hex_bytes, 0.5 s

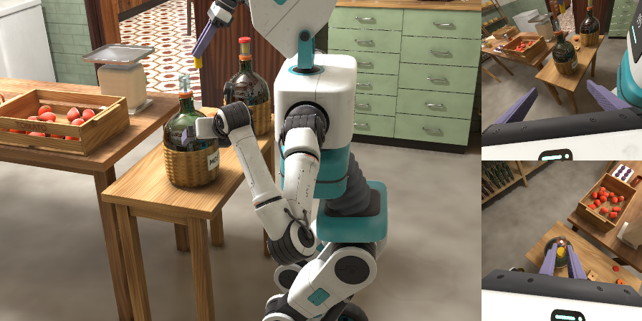R -166 526 1847, -56 82 -10, -17 0 99, 24. L -108 633 1403, -27 55 79, 96 11 26, 128. Base. Camera 1693, -2 45 89, 100 5 0

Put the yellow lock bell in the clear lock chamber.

9AA8039B07FC81A80EE2B800800800800800800000800800800
